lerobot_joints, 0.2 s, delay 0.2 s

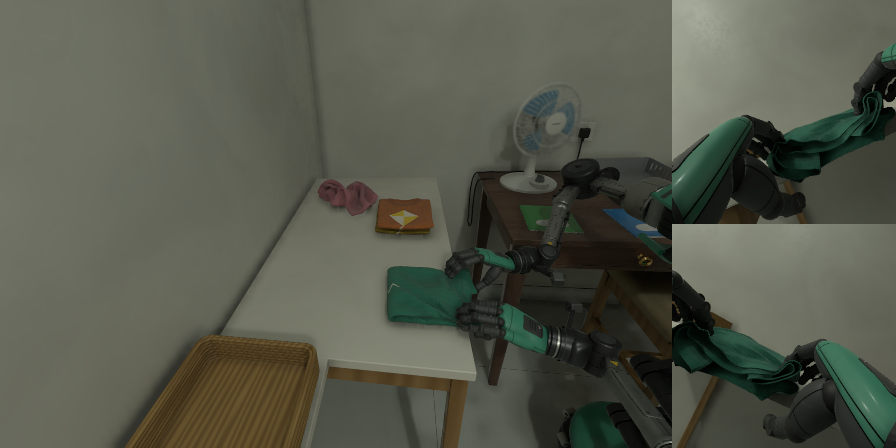R joints 110 75 -113 135 -35 -51 124, 591 -159 -7, 74 31 -60, 63 0 78, 56, tips 15 13 125, 21 83 125, 4 86 125, -13 82 122, -28 83 109. L joints 101 36 -106 125 -27 -81 113, 587 -21 -6, 79 -30 -54, -57 -1 -82, 59, tips 15 -10 125, 21 -84 125, 4 -86 125, -13 -83 122, -28 -84 110. Torso joints 67. Base. Camera 732 543 553, 20 -85 -48, -98 -19 -9
{"right_j1.pos": 109.8, "right_j2.pos": 75.3, "right_j3.pos": -113.4, "right_j4.pos": 135.0, "right_j5.pos": -34.9, "right_j6.pos": -50.9, "right_j7.pos": 124.0, "right_grip.pos": 59, "right_thumb_x.pos": 15.0, "right_thumb_y.pos": 12.7, "right_thumb_z.pos": 124.5, "right_index_x.pos": 21.0, "right_index_y.pos": 82.6, "right_index_z.pos": 125.2, "right_middle_x.pos": 4.0, "right_middle_y.pos": 85.6, "right_middle_z.pos": 125.3, "right_ring_x.pos": -12.7, "right_ring_y.pos": 82.1, "right_ring_z.pos": 121.6, "right_little_x.pos": -27.7, "right_little_y.pos": 83.3, "right_little_z.pos": 108.9, "left_j1.pos": 100.9, "left_j2.pos": 35.8, "left_j3.pos": -105.5, "left_j4.pos": 125.0, "left_j5.pos": -27.4, "left_j6.pos": -80.6, "left_j7.pos": 113.3, "left_grip.pos": 62, "left_thumb_x.pos": 15.0, "left_thumb_y.pos": -10.3, "left_thumb_z.pos": 124.7, "left_index_x.pos": 21.0, "left_index_y.pos": -83.8, "left_index_z.pos": 125.3, "left_middle_x.pos": 3.8, "left_middle_y.pos": -85.9, "left_middle_z.pos": 125.2, "left_ring_x.pos": -12.7, "left_ring_y.pos": -82.8, "left_ring_z.pos": 121.8, "left_little_x.pos": -27.7, "left_little_y.pos": -83.8, "left_little_z.pos": 109.5, "t1.pos": 67.3, "forward.pos": 0.0, "left.pos": 0.0, "turn_left.pos": 0.0}

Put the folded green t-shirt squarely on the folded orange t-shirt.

{"right_j1.pos": 108.0, "right_j2.pos": 73.6, "right_j3.pos": -113.5, "right_j4.pos": 133.0, "right_j5.pos": -40.0, "right_j6.pos": -52.6, "right_j7.pos": 126.7, "right_grip.pos": 50, "right_thumb_x.pos": 15.0, "right_thumb_y.pos": 22.3, "right_thumb_z.pos": 123.5, "right_index_x.pos": 21.0, "right_index_y.pos": 76.9, "right_index_z.pos": 125.2, "right_middle_x.pos": 4.0, "right_middle_y.pos": 81.8, "right_middle_z.pos": 125.4, "right_ring_x.pos": -12.7, "right_ring_y.pos": 78.1, "right_ring_z.pos": 121.6, "right_little_x.pos": -27.5, "right_little_y.pos": 79.6, "right_little_z.pos": 109.1, "left_j1.pos": 99.1, "left_j2.pos": 34.7, "left_j3.pos": -107.6, "left_j4.pos": 121.8, "left_j5.pos": -36.2, "left_j6.pos": -81.5, "left_j7.pos": 115.8, "left_grip.pos": 53, "left_thumb_x.pos": 15.0, "left_thumb_y.pos": -13.7, "left_thumb_z.pos": 124.3, "left_index_x.pos": 21.0, "left_index_y.pos": -79.4, "left_index_z.pos": 125.3, "left_middle_x.pos": 3.8, "left_middle_y.pos": -80.4, "left_middle_z.pos": 125.2, "left_ring_x.pos": -12.7, "left_ring_y.pos": -80.4, "left_ring_z.pos": 121.8, "left_little_x.pos": -27.8, "left_little_y.pos": -82.8, "left_little_z.pos": 109.3, "t1.pos": 67.7, "forward.pos": 0.1, "left.pos": 0.0, "turn_left.pos": 0.0}
